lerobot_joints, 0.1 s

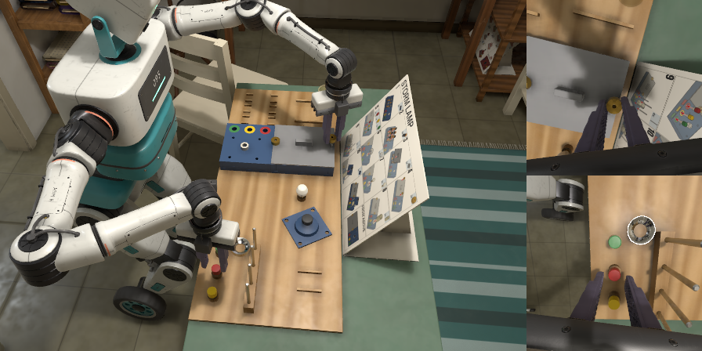R joints 124 76 -122 119 -83 87 133, 370 -357 70, 0 0 -100, 100 -4 0, 37. L joints 106 6 -117 47 118 -83 153, 606 94 92, 1 1 -100, 89 46 1, 24. Torso joints 256. Base. Camera 604 -866 1049, -13 63 -77, 98 19 -2
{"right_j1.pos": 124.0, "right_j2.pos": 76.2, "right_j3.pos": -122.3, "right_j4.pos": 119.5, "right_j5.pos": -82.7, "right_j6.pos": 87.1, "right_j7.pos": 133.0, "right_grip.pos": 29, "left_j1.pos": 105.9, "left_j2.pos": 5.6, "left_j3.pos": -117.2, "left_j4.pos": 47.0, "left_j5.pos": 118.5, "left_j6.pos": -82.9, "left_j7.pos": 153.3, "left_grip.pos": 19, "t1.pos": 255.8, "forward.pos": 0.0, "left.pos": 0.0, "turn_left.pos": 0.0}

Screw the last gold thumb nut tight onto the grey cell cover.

{"right_j1.pos": 124.0, "right_j2.pos": 76.2, "right_j3.pos": -122.3, "right_j4.pos": 119.5, "right_j5.pos": -82.7, "right_j6.pos": 87.1, "right_j7.pos": 133.0, "right_grip.pos": 29, "left_j1.pos": 105.2, "left_j2.pos": 4.8, "left_j3.pos": -117.1, "left_j4.pos": 45.6, "left_j5.pos": 118.3, "left_j6.pos": -82.9, "left_j7.pos": 152.9, "left_grip.pos": 14, "t1.pos": 255.8, "forward.pos": 0.0, "left.pos": 0.0, "turn_left.pos": 0.0}
